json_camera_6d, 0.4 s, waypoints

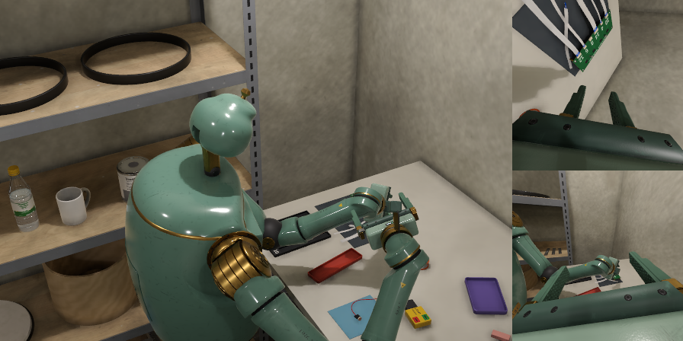R 292 87 1599, -13 -48 87, 93 -35 -6, 110. L 389 102 2004, 44 7 90, 22 -98 -3, 43. Camera 2191, -4 -84 -54
{"right": {"position": [0.292, 0.087, 1.599], "rotation": [-0.332, -0.806, -0.490, 0.935, -0.350, -0.056], "gripper": 0.110}, "left": {"position": [0.389, 0.102, 2.004], "rotation": [-0.871, -0.210, 0.443, 0.218, -0.975, -0.033], "gripper": 0.043}}

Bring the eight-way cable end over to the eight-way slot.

{"right": {"position": [0.292, 0.087, 1.599], "rotation": [-0.332, -0.806, -0.490, 0.935, -0.351, -0.056], "gripper": 0.110}, "left": {"position": [0.360, 0.119, 2.059], "rotation": [-0.793, -0.554, 0.253, 0.592, -0.798, 0.109], "gripper": 0.043}}
